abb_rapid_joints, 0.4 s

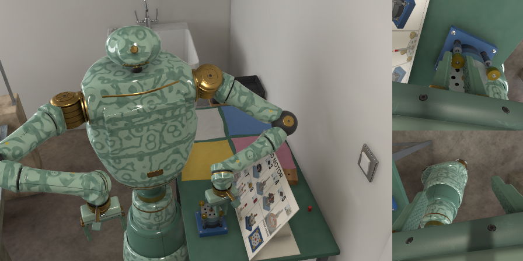R joints 98 53 -107 127 -122 93 -134, 354 -208 275, 0 1 -100, 1 -100 -1, 98. L joints 56 53 -97 125 77 -89 107, 277 206 106, -1 -1 -100, 2 -100 1, 19. Torso joints 453. Base. Camera 1215 -180 1335, -74 23 -63, 32 95 -2
T_ROB_R: MoveAbsJ [97.9,52.5,-106.6,126.5,-122.4,92.9,-134.4], vmax, fine, tool0;
T_ROB_R: g_MoveTo 97.5;
T_ROB_L: MoveAbsJ [56.3,52.9,-96.8,125.5,77.0,-89.4,106.5], vmax, fine, tool0;
T_ROB_L: g_MoveTo 18.9;
Set_torso [452.9];
Set_base [0.0,0.0,0.0];

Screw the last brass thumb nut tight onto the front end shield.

T_ROB_L: MoveAbsJ [56.7,52.8,-97.3,125.5,76.7,-89.1,98.7], vmax, fine, tool0;
T_ROB_L: g_MoveTo 13.3;
Set_base [-0.1,0.0,0.0];
